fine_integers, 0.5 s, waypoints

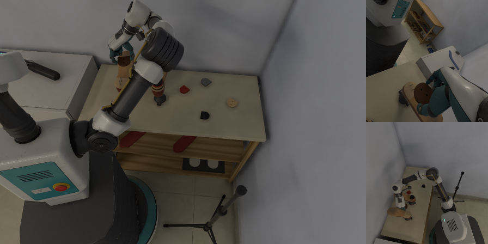R 444 -274 271, 5 -1 -100, -11 99 -2, 38, tips 15 9 124, 15 79 125, 6 44 73, -10 40 64, -22 39 58. Base. Camera -343 -347 922, 53 -15 -84, -23 -97 3
44374,-27390,27082,-1659,30828,-211,3757,1525,858,12393,1532,7880,12530,639,4351,7271,-960,4005,6421,-2163,3893,5784,0,0,0

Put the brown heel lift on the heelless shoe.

44127,-27369,24856,-1662,30803,-218,3505,1562,992,12397,1539,7793,12525,637,4346,7332,-965,4012,6416,-2148,3893,5769,-5,5,2
